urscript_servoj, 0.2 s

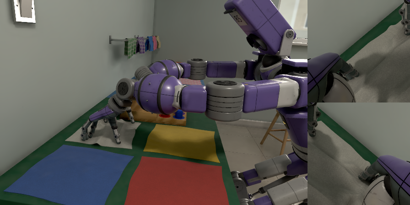R joints 125 0 -93 48 63 -59 49, 727 61 15, 0 0 -100, 99 13 0, 96, tips 15 -14 122, 21 102 126, 4 111 125, -13 106 122. L joints 125 40 -92 66 74 -51 25, 730 241 15, 0 0 -100, -99 13 0, 96, tips 15 12 123, 21 -102 126, 4 -106 125, -13 -107 122. Torso joints 237. Base. Camera 460 949 385, 13 -95 -29, -99 -15 6
servoj([2.1855, -0.0076, -1.6266, 0.8326, 1.0983, -1.0359, 0.8586]) # right
rq_move(0) # right
set_thumb([0.015, -0.014, 0.122]) # right
set_index([0.021, 0.102, 0.126]) # right
set_middle([0.004, 0.111, 0.125]) # right
set_ring([-0.013, 0.106, 0.122]) # right
servoj([2.1773, 0.6971, -1.5987, 1.1571, 1.3000, -0.8948, 0.4328]) # left
rq_move(0) # left
set_thumb([0.015, 0.012, 0.123]) # left
set_index([0.021, -0.102, 0.126]) # left
set_middle([0.004, -0.106, 0.125]) # left
set_ring([-0.013, -0.107, 0.122]) # left
set_torso([0.237])
set_base([0.000, 0.000, 0.0000])

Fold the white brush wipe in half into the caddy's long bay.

servoj([2.1869, 0.0070, -1.6285, 0.8682, 1.0909, -1.0452, 0.8797]) # right
set_thumb([0.015, -0.013, 0.123]) # right
set_index([0.021, 0.105, 0.124]) # right
set_middle([0.004, 0.109, 0.125]) # right
set_ring([-0.013, 0.107, 0.122]) # right
servoj([2.1772, 0.7015, -1.5991, 1.1666, 1.2969, -0.8963, 0.4391]) # left
set_index([0.021, -0.106, 0.124]) # left
set_middle([0.004, -0.107, 0.125]) # left
